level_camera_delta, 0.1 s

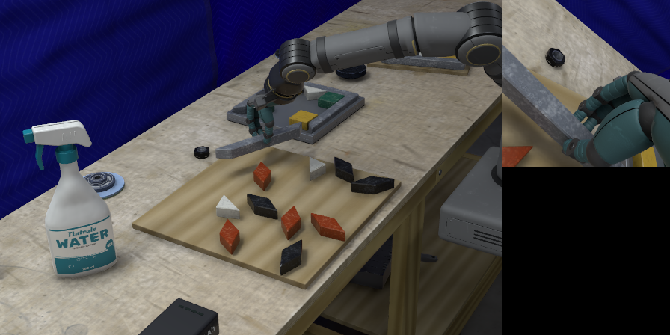R -9 727 1421, 0 100 0, -54 0 84, 17, tips 13 24 104, 20 53 105, 5 53 105. Base. Camera 802, -2 49 87, 100 4 0

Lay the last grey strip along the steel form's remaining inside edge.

R500499499500500500485t503523491i498488496m500489495 B501487500
